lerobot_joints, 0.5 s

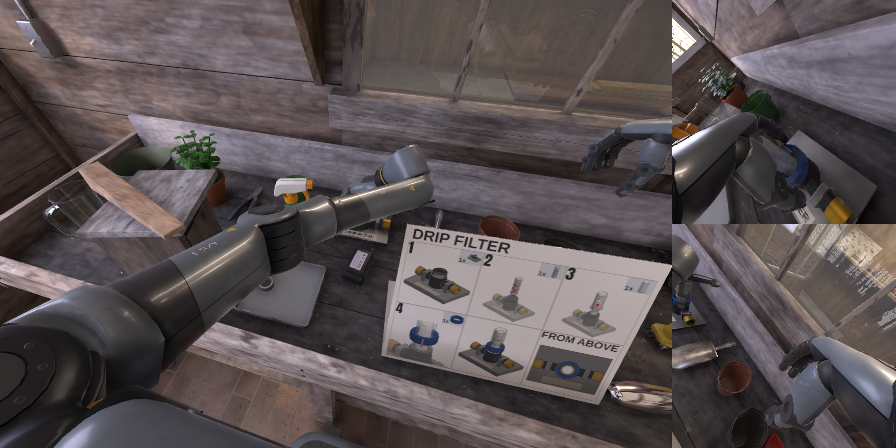R joints 53 77 -35 95 85 -68 7, 653 -348 324, 1 0 -100, 93 37 1, 55, tips 17 11 124, 27 83 125, 6 83 125, -16 83 121. L joints 67 10 -61 44 31 -99 118, 699 102 88, 0 -1 -100, -28 -96 1, 72, tips 17 -3 123, 28 -91 125, 6 -91 125, -17 -91 121. Torso joints 735. Base. Head 16 47. Camera 127 22 629, 66 19 -73, 28 -96 0
{"right_j1.pos": 52.9, "right_j2.pos": 77.3, "right_j3.pos": -34.7, "right_j4.pos": 94.7, "right_j5.pos": 85.0, "right_j6.pos": -67.8, "right_j7.pos": 6.6, "right_grip.pos": 58, "right_thumb_x.pos": 16.7, "right_thumb_y.pos": 10.9, "right_thumb_z.pos": 123.7, "right_index_x.pos": 26.8, "right_index_y.pos": 82.9, "right_index_z.pos": 124.5, "right_middle_x.pos": 5.6, "right_middle_y.pos": 82.9, "right_middle_z.pos": 124.7, "right_ring_x.pos": -15.8, "right_ring_y.pos": 82.8, "right_ring_z.pos": 120.6, "left_j1.pos": 66.5, "left_j2.pos": 9.5, "left_j3.pos": -61.2, "left_j4.pos": 44.2, "left_j5.pos": 31.3, "left_j6.pos": -98.6, "left_j7.pos": 118.2, "left_grip.pos": 75, "left_thumb_x.pos": 16.8, "left_thumb_y.pos": -2.7, "left_thumb_z.pos": 123.4, "left_index_x.pos": 27.6, "left_index_y.pos": -91.0, "left_index_z.pos": 124.9, "left_middle_x.pos": 5.6, "left_middle_y.pos": -91.4, "left_middle_z.pos": 124.5, "left_ring_x.pos": -16.5, "left_ring_y.pos": -91.0, "left_ring_z.pos": 121.5, "t1.pos": 734.5, "forward.pos": 0.0, "left.pos": 0.0, "turn_left.pos": 0.0, "pan.pos": 16.0, "tilt.pos": 47.0}

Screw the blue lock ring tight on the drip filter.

{"right_j1.pos": 52.9, "right_j2.pos": 77.3, "right_j3.pos": -34.7, "right_j4.pos": 94.7, "right_j5.pos": 85.0, "right_j6.pos": -67.8, "right_j7.pos": 6.6, "right_grip.pos": 58, "right_thumb_x.pos": 16.8, "right_thumb_y.pos": 10.7, "right_thumb_z.pos": 123.7, "right_index_x.pos": 26.4, "right_index_y.pos": 83.0, "right_index_z.pos": 124.5, "right_middle_x.pos": 5.6, "right_middle_y.pos": 83.4, "right_middle_z.pos": 124.7, "right_ring_x.pos": -16.1, "right_ring_y.pos": 82.8, "right_ring_z.pos": 120.6, "left_j1.pos": 66.4, "left_j2.pos": 9.5, "left_j3.pos": -61.2, "left_j4.pos": 44.3, "left_j5.pos": 31.3, "left_j6.pos": -98.5, "left_j7.pos": 118.2, "left_grip.pos": 47, "left_thumb_x.pos": 16.9, "left_thumb_y.pos": -15.4, "left_thumb_z.pos": 123.5, "left_index_x.pos": 26.3, "left_index_y.pos": -76.9, "left_index_z.pos": 124.9, "left_middle_x.pos": 5.6, "left_middle_y.pos": -78.4, "left_middle_z.pos": 124.5, "left_ring_x.pos": -15.2, "left_ring_y.pos": -77.1, "left_ring_z.pos": 120.5, "t1.pos": 734.5, "forward.pos": 0.0, "left.pos": 0.0, "turn_left.pos": 0.0, "pan.pos": 16.0, "tilt.pos": 47.0}
